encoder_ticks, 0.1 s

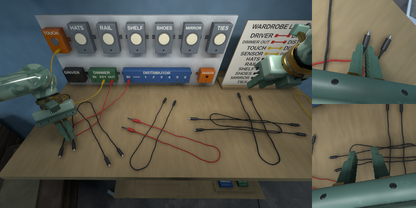R joints 127 68 -109 121 103 -86 80, 509 -312 206, 51 1 -86, 0 -100 -1, 26. L joints 91 58 -96 92 145 -109 -82, 428 306 38, -39 -24 -89, -51 86 -1, 6. Torso joints 313. Base. Head 0 45. Camera 158 0 471, 71 0 -71, 0 -100 0
3488,2824,811,3424,3225,1074,2955,26,3081,2707,959,3093,3700,804,1113,6,313,0,0,2048,2049,2560

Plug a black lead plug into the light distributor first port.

3488,2824,811,3424,3225,1074,2955,26,3071,2688,957,3064,3720,774,1074,46,313,0,0,2048,2049,2560
